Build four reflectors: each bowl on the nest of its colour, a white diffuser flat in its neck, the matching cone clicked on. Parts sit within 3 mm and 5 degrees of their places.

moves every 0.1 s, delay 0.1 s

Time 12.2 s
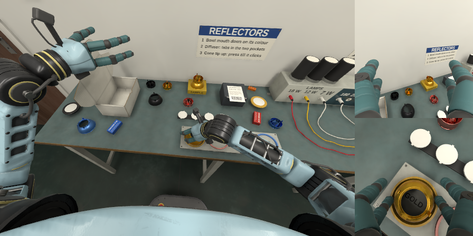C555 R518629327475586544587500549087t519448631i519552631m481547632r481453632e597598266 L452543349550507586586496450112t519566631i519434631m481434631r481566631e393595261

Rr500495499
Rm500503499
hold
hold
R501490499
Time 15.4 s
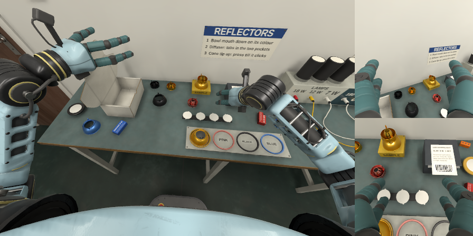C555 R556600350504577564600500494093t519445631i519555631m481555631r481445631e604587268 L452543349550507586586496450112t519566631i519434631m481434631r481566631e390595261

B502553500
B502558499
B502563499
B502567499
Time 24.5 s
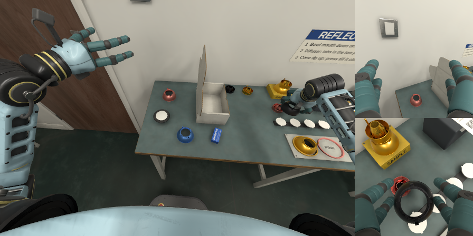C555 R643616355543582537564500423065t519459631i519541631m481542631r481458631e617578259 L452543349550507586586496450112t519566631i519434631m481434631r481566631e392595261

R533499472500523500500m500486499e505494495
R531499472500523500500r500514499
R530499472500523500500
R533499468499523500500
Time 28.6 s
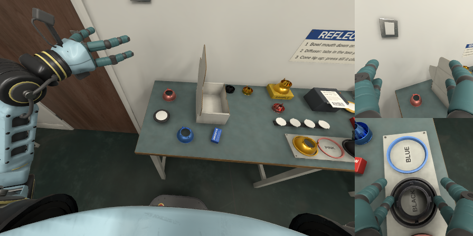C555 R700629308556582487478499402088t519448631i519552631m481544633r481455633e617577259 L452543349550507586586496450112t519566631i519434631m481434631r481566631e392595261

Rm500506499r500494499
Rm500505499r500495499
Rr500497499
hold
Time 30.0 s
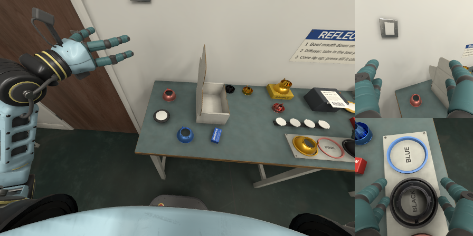C555 R700629308556582487478499402088t519448631i519552631m481552631r481448631e617577259 L453542349551507586586493449112t519566631i519434631m481434631r481566631e393595261

L510486497495507475500e506505503
L513481496492510466500e509508505
L515476495489513458500e511510506
L515471494486517450500e514510507
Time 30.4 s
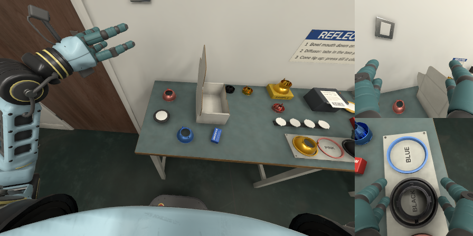C555 R700629308556582487478499402088t519448631i519552631m481552631r481448631e617577259 L456538349557498582578470445112t519566631i519434631m481434631r481566631e394596262

L512465493483521443500e517511508
L508460492480525437500e519512509
L502456492477530431500e522513511
L494453493475536426500e524513512
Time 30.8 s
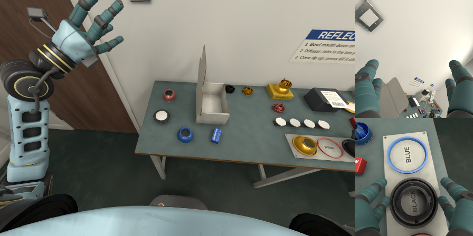C555 R700629308556582487478499402088t519448631i519552631m481552631r481448631e617577259 L462525346565468569518418445112t519566631i519434631m481434631r481566631e401601266

L484453495473543421500e527513513
L474456499473549418500e529512514
L465462504473556415500e532511515
L458470511475561413500e534509516
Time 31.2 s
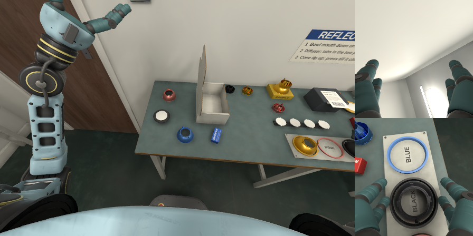C555 R699629308556582487478499402088t519448631i519552631m481552631r481448631e617577259 L456508345549432555424436489112t519566631i519434631m481434631r481566631e411605271

L453482519477566410500e537508517
L453496528480568408500e539506518
L457511535485569406500e541504517
L463527543489567404500e542502517
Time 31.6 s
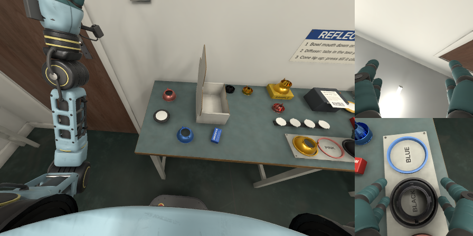C555 R699629308556582487478499402088t519448631i519552631m481552631r481448631e617577259 L440502352505416555430536562112t519566631i519434631m481434631r481566631e423607276

R498499499 L469543547493562402500e544501515
L478556548496555400500e546499513
L490568546498547400500e548497511
L507574542498538400500e548495509
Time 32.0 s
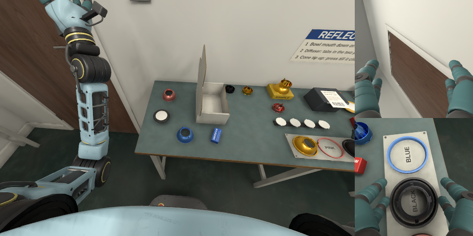C555 R699629308556582487478499402088t519448631i519552631m481552631r481448631e617577258 L429517369465442574550555567112t519566631i519434631m481434631r481566631e438607281

L524578536498530402500e547492508
L543573530494524407500e541488511
L562563526486520418500e526482520
L579551522476521444500e505478527
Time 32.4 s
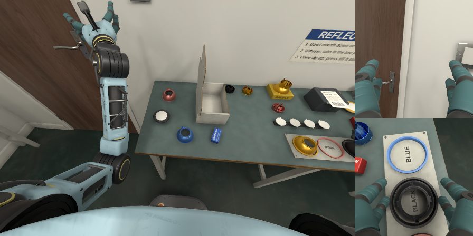C555 R699629308556582487478499402088t519448631i519552631m481552631r481448631e617577258 L435541381456488589589478541112t519566631i519434631m481434631r481566631e449605282

L588550517469527479500e483480527
L583559509467533508500e468485521
L568569500468535522500e462489515
L549574492470533525500e463490512
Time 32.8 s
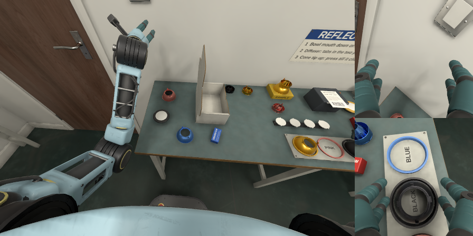C555 R699630308556582487478499402088t519448631i519552631m481552631r481448631e617577258 L464561388485532594583453529112t519566631i519434631m481434631r481566631e447599290

L532573487472528523500e467491509
L518567484474524520500e471491507
L508559483477519517500e476491506
L501548484480515513500e480492504
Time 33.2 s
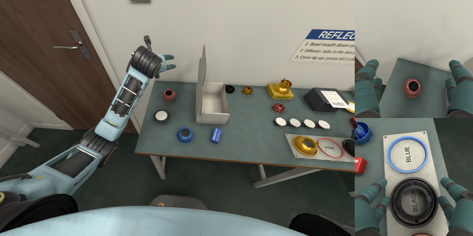C555 R699629308556582487478499402088t519448631i519552631m481552631r481448631e617577258 L480586384502560580598485509112t519566631i519434631m481434631r481566631e435597293

L497537486485511510500e485494503
L496524490489507506500e491496502
L496513494494504504500e495497501
hold
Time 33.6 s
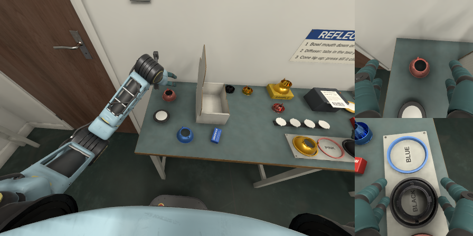C555 R699629308556582487478499402088t519448631i519552631m481552631r481448631e617577258 L480602379503576565600499495112t519566631i519434631m481434631r481566631e429594294

hold
L499499499
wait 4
L498498498
hold
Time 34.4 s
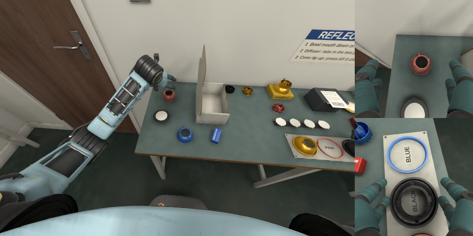C555 R699630308556582487478499402088t519448631i519552631m481552631r481448631e617577258 L480603378503576564600500494112t519566631i519434631m481434631r481566631e429594294

hold
hold
L499501500t500499500i500501500m500501500r500499500
L502506505499498499500t500489500i500511500m500511500r500489500
L505512511498496499500t500488504i500518505m500518505r500482505
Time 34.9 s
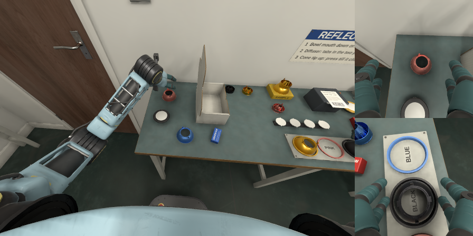C555 R699630308556582487478499402088t519448631i519552631m481552631r481448631e617577258 L480602378503576564600500494112t519566631i519434631m481434631r481566631e429594294

L510522520496492499500t500497500i500503500m500503500r500497500
L513530526494490500500t500498499i500502499m500501499r500498499
L515534530494488500500t500501497i500497497m500497497r500503497
L514533529494489499500t500498498i500500498m500500498r500500498
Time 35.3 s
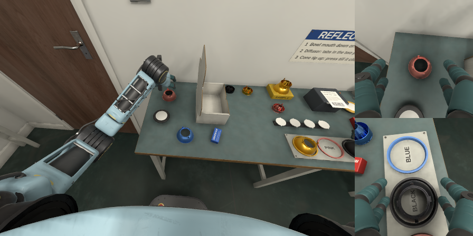C555 R699629308556582487478499402088t519448631i519552631m481552631r481448631e617577258 L483611386498580560600500504097t519557632i519444632m481443632r481556632e439591298

L511526523496491499500t500494501i500509501m500509501r500491501
L508519515497493499500t500475501i500537499m500537499r500463499
L504510508t500500501i500500499m500500499r500500499
Lt500507499i500491498m500491498r500509498
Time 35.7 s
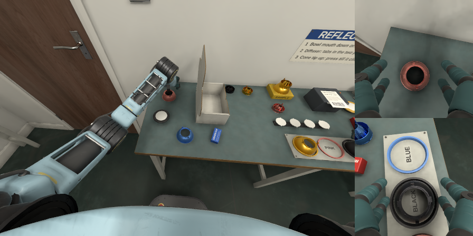C555 R699630308556582487478499402088t519448631i519552631m481552631r481448631e617577258 L486619393493583555599500514078t519548632i519454633m481453633r481546633e447587301

hold
Li500491499m500491499r500509499
hold
L499500499
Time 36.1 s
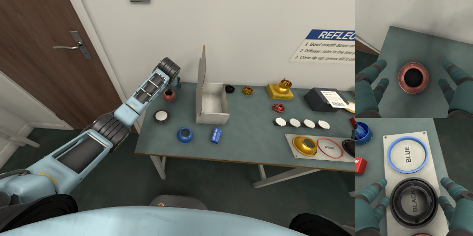C555 R699629308556582487478499402088t519448631i519552631m481552631r481448631e617577258 L487620394492583555599500515092t519555631i519446631m481446631r481554631e448586301

L499506501
L498514503
L498522504
L498526504500500501500t500496500i500504500m500504500r500496500
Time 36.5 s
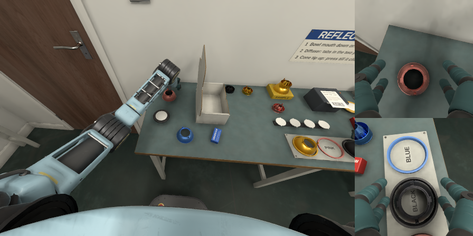C555 R699630308556582487478499402088t519448631i519552631m481552631r481448631e617577258 L487623395492583555599500515094t519555631i519445631m481445631r481555631e449586301

L498525502i500506501m500506501r500494501
L498519500i500503500m500503500r500497500
L499511499t500496501i500506501m500506501r500494501
Lt500499500i500499500m500499500r500501500
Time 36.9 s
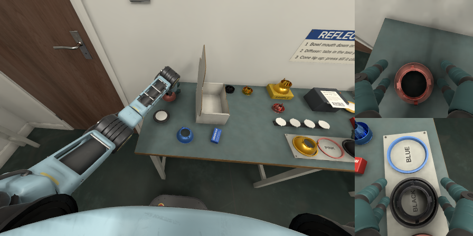C555 R699630308556582487478499402088t519448631i519552631m481552631r481448631e617577258 L487631396491583555599501515086t519551631i519449631m481449631r481551631e451586301

L499501499i500499500m500499500r500501500
Lt500496499i500504499m500504499r500496499
Lt500499500i500501500m500501500r500499500
Lt500495500i500508500m500507500r500492500
Lt500495500i500504500m500504500r500496500
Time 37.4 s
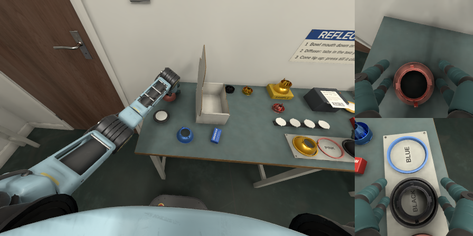C555 R699630308556582487478499402088t519448631i519552631m481552631r481448631e617577258 L487632396491583555599501515080t519548631i519452631m481452631r481548631e451587300

hold
Lt500495500i500504500m500504500r500496500
Lt500497500m500504500
Lt500497500i500504500m500504500r500496500
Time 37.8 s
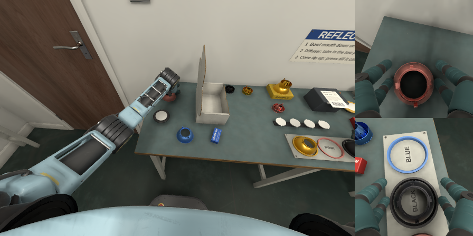C555 R699630308556582487478499402088t519448631i519552631m481552631r481448631e617577258 L487632396491583555599501515068t519542631i519457631m481456631r481544631e451587300

Lt500494500i500510500m500511500r500489500
Lt500490500i500516499m500518499r500482499
Lt500491499
Lt500505500i500494500m500503500r500498500
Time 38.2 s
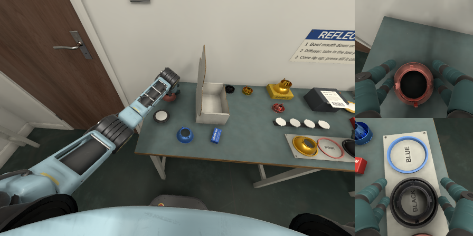C555 R699630308556582487478499402088t519448631i519552631m481552631r481448631e617577258 L487632396491583555599501515049t519534631i519469631m481457631r481542632e451587300

Lt500508500m500503499r500497499
Lm500504499
hold
Lm500505500r500495500
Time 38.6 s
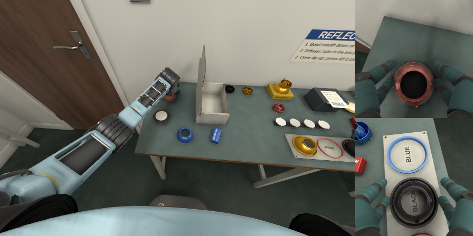C555 R699630308556582487478499402088t519448631i519552631m481552631r481448631e617577258 L487632396491583555599501515062t519540631i519462632m481457631r481543631e451587300

R499497499 L499497498m500506500r500494500
R498489499 L498489497
R496478499501498500500 L496480494m500507500r500493500
R488465499501493500500 L490471486501503499500e477509497
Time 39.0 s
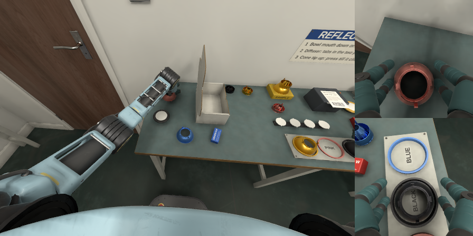C555 R699627308556582487479499402088t519448631i519552631m481552631r481448631e617577257 L487629395491583555599500515064t519540631i519460631m481457631r481543631e450587300

R478456501501488499500t500497500i500503500m500503500r500497500 L484466477503506498500m500508500r500492500e464517491
R462456504500484498500 L478464468506512497500r500491500e451524483
R448462507500481498500 L474462462508516496500m500509500e446524477
R439473509500481498500e500508466 L471460458509518496500r500491500e443520473
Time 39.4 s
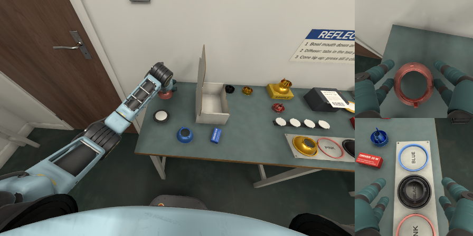C555 R689613310559581497495500400093t519445631i519554631m481554631r481446631e622575243 L481617387500580560600497504064t519540631i519460631m481457631r481543631e435594295

R435482509500482498500e494517474 L470458455509518497500r500490500
R434491510500484497500e487529484 L470457454509518497500m500510500
R434497510500486496500e485528489 L470457453508518497500r500489500
R433502511501488495500e481532495 L469457454508518496500m500511500
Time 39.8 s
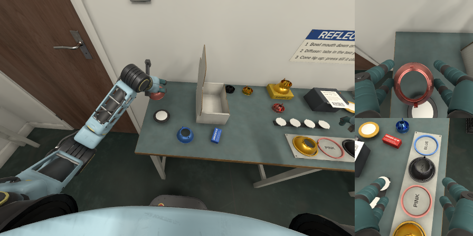C555 R670608314561579508514500401093t519445631i519555631m481555631r481445631e620579236 L473604373515573566599494485064t519540631i519460631m481457631r481543631e420598288

R433506511501489495500e478534499 L468456454508518496500r500489500
R433509511502490495500e471540504 L468457454509518496500m500512500r500488500
R433511511502491494500e464543507 L468458453509519496500
R433512509502492494500e457544508 L469459453510520496500m500512500
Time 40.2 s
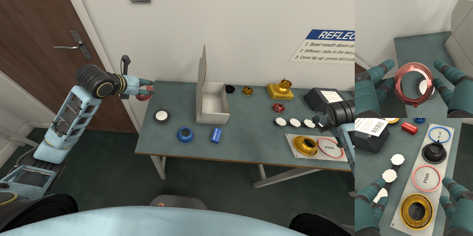C555 R645611318565574519528500404093t519445631i519555631m481555631r481445631e610595236 L461587356535564569592492461064t519540631i519460631m481457631r481543631e399595272

R433513508502492494500e453542507 L469461454510521496500m500513500r500487499e468491450
R434512505502492495500e449539504 L471464456511521496500e482500451
R434512504502492495500e445535501 L471467457510521496500m500514500e496509457
R434511501502492495500e442531496 L472470458509520497500r500486499e503511465
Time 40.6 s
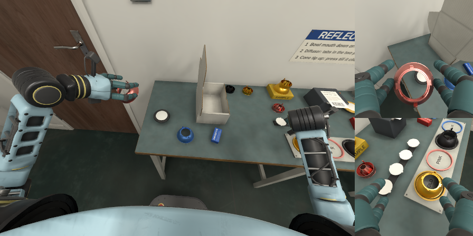C555 R622615321567569527537500407093t519445631i519555631m481555631r481445631e593609237 L452575341554553565579494439064t519540631i519460631m481457631r481542631e391594256

R434511499502492495500e442525492 L471471457507518498500
R434509496503491496500e454517487 L469472454503516501500m500515499
R434507494502490496500e468509486 L467472449500514503500r500485499
R435505491502490497500e480504486 L465475446497514506500m500516499
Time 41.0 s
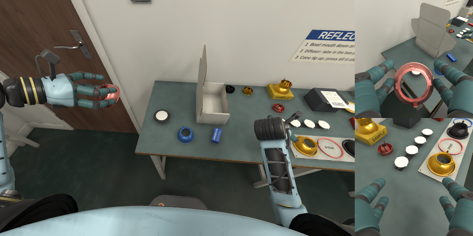C555 R599618321568564536547500411093t519445631i519555631m481555631r481445631e577615233 L442565325566550556566498425064t519540631i519460631m481457631r481542631e392597248

R435504489502489497500e485502487 L465479444496514507500e490490492
R436503487502489498500e487502488 L465486446496515508500r500484499e485484482
R435502486501488499500e487502490 L468492450496515508500m500517498e483480472
R436501485500487499500e487501492 L475496459497513507500e485480471
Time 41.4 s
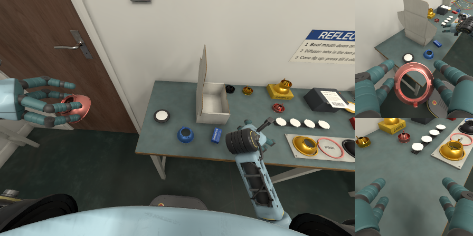C555 R579619318565561545556500417093t519445631i519555631m481555631r481445631e573616230 L431560309569557545554500416064t519540631i519460631m481457631r481542631e390594246

R436500484500487500500e486501494 L482498470497510505500e489484477
R437499485500486500500e484502497 L490498483m500517498r500483499e494490486
R437498486499486501500e482502500 Lm500518498
R436498489498485501500e479502503 L500499498r500482499
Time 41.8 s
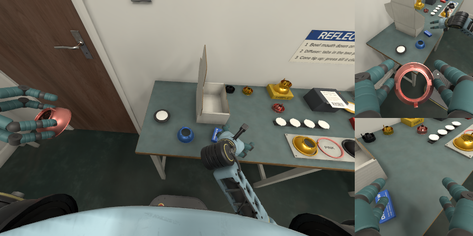C554 R554618313557560556570500429093t519445631i519555631m481555631r481445631e566617228 L425559299570562535545500411064t519540631i519460631m481458631r481543631e386589237

R436498491498485502500e475502506 Lr500482498
R435499496496485503500e471502510 Lm500518498r500481498
R436500502495484504500e468501514
R438501513492484505500e464498521 Lm500519498
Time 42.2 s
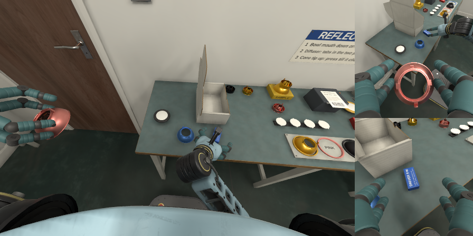C554 R531617311545564563581500442093t519445631i519555631m481555631r481445631e556618231 L425559299570562535545500411064t519540631i519460631m481458631r481542631e386589237

R443503523490484506500e464496527 Lr500480498
R453505534488484507500e474495542
R464507540488486507500e488494552
R478507537489489505500e500494551 Lm500520497
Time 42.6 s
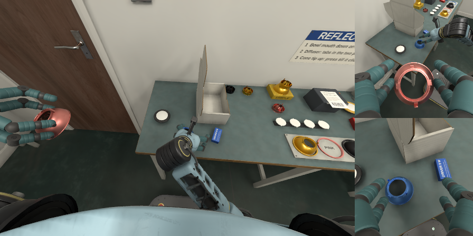C554 R514618319532572562589499455093t519445631i519555631m481555631r481445631e547617239 L425560299570562535545500411064t519540631i519460631m481458631r481542631e386589237

R489506528492492504500e506494540 Lr500479497
R496504516495495503500e506496524
Lr500478497
Lm500521497
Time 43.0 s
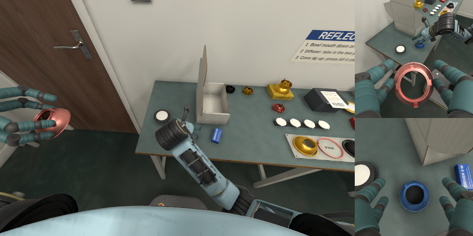C555 R509620328523579557593499463093t519445631i519555631m481555631r481445631e548614254 L425559299570562535545500411064t519540631i519460631m481458631r481542631e386589237

hold
Lr500478497
Lm500522497
hold
R502500499 L502500499r500477497
R503501499 L503500499m500523497
hold
